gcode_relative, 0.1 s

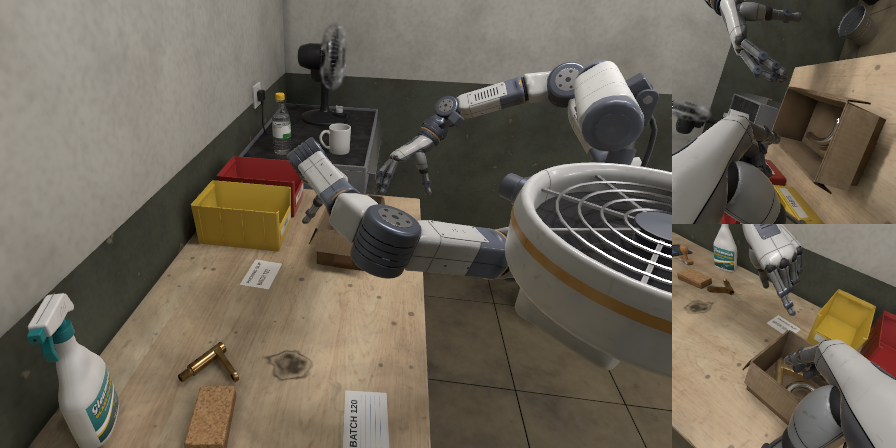R 445 69 1095, -31 23 -92, 52 85 5, 96, tips 15 -11 123, 21 106 124, 4 105 126, -13 103 122, -28 101 104. L 488 287 1098, 40 2 -92, -25 96 -9, 71, tips 15 12 123, 15 -105 124, 6 -43 74, -10 -40 67, -21 -39 60. Camera -211 789 1587, 67 -52 -53, -60 -80 2

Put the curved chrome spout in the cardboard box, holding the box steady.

T1 G91 G1 X-4.6 Y-1.0 Z3.2 A0.0 B-0.1 C0.7 S96.0
T2 G91 G1 X-0.6 Y2.8 Z1.3 A0.0 B-0.6 C0.1 S71.2
